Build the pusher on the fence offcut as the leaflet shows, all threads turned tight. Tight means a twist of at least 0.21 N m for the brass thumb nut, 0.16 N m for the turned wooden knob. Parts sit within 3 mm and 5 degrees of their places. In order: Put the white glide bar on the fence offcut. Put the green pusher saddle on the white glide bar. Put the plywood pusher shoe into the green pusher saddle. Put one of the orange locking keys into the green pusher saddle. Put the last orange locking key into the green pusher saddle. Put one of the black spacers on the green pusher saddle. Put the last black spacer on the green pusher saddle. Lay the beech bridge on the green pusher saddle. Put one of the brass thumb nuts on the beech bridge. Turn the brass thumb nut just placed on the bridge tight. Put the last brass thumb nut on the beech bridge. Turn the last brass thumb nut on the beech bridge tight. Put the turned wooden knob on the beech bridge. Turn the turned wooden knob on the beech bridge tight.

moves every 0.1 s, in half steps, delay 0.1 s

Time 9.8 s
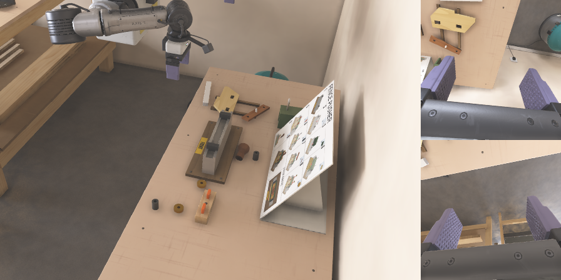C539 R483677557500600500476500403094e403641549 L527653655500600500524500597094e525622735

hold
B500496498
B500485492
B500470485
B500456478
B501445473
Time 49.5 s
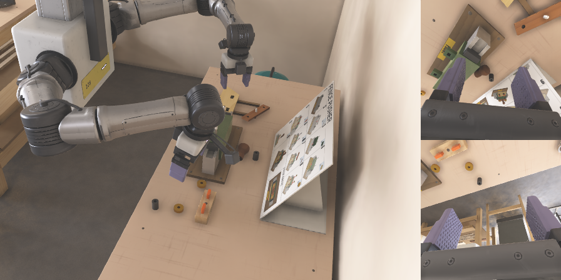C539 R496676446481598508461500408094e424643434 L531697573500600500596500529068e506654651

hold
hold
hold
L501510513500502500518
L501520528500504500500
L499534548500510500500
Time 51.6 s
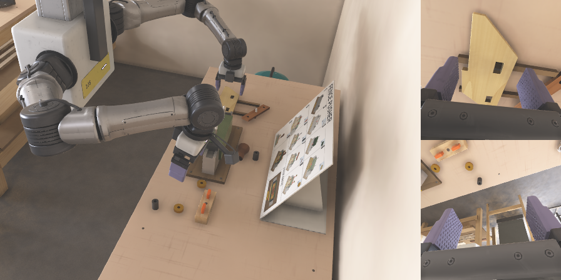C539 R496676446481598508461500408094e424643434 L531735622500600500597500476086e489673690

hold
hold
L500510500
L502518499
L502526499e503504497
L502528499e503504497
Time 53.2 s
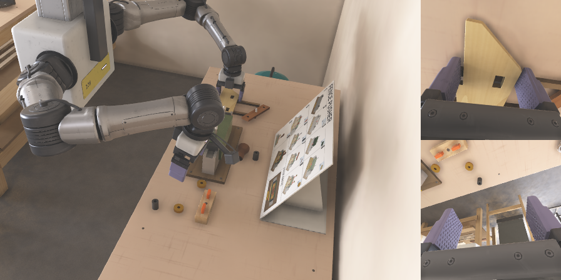C539 R496676446481598508461500408094e424643434 L531742622500600500597500477072e489676689

L500500500500500500460
L500500500500500500490
L500500500500500500490
L500500500500500500490
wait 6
L500488500
L499472498499500498500
L496440491496500486500
L493414479493500475500
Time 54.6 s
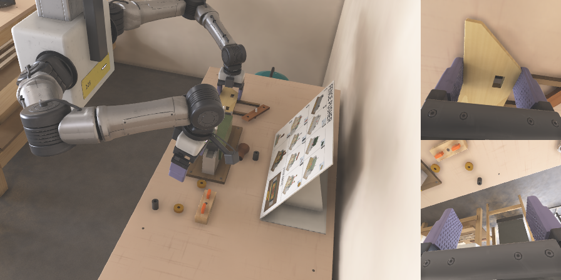C539 R496676446481598508461500408094e424643434 L531738621501600500597499477071e488674690

L481410456490500458500
L470422432488500448500
L460446415485500441500e510486489
L460466408484500439500e526500469
L459482407484502437500e540516447
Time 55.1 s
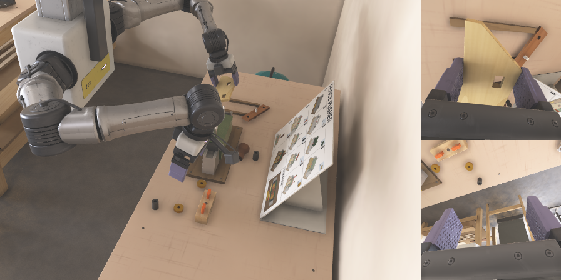C539 R496675446481598508461500408094e424643434 L524719606543590490587456479071e489669689

L458494409485502437500
L458498409484502437500
L460506408484500437500
L459510407483500436500
L458516403483500436500e541578353
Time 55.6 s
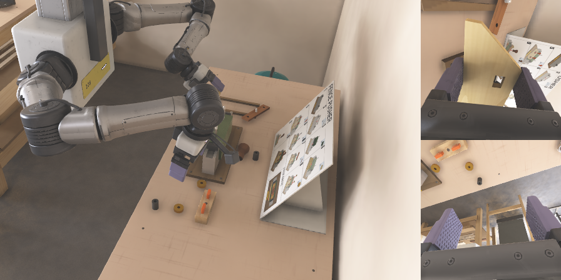C539 R496676446481598508461500408094e424643434 L515719585580557481555418486071e500679671

L456522399484500439500e528574344
L459528402487500445500e509578356
L472530421490502456500e490580402
L487528445492502471500e483568446
L499520472495500485500e485546480
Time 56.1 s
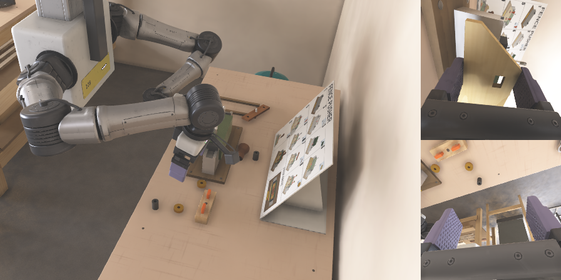C539 R496676446481598508461500408094e424643434 L505725561597508477508400498071e505700637

L506512489499500492500e489530500
hold
L504502500
hold
hold
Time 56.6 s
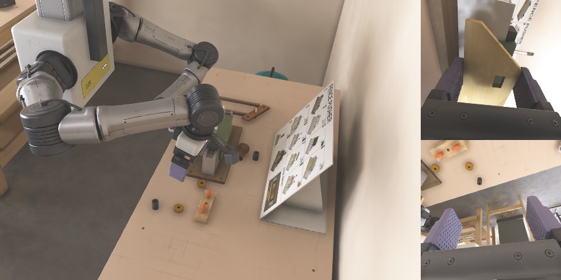C539 R496676446481598508461500408094e424643434 L505728557597500476500400500071e502707634

hold
L504502498
L508504499e495512509
L511504500e491518515
L511504500e491516515
L510502498e493512510
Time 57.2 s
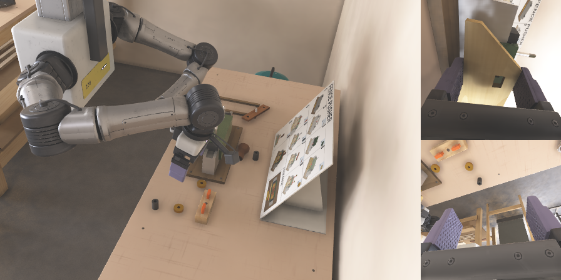C539 R496676446481598508461500408094e424643434 L506729557597500476500400500071e501709636

L509502496e493514510
L510500498e493514510
L510498498e492514512
L510500498e491514510
L510500498e493512510
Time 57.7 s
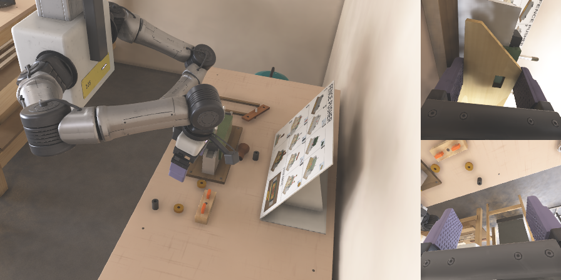C539 R496676446481598508461500408094e424643434 L509729556597500476500400500071e500712639

L512500497e492514508
L510500498e492514508
L510500498e494508507
L510500498
L512500497
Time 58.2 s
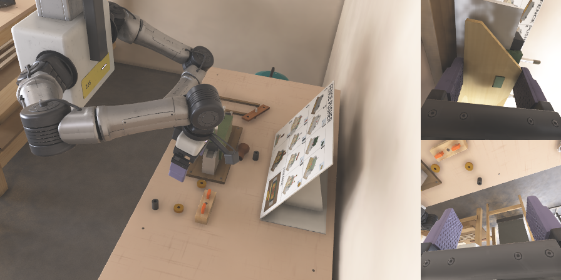C539 R496676446481598508461500408094e424643434 L512729555597500476500400500071e498715641

L512500497
L510500498
L510500498500498500500
L510500498
L510500498
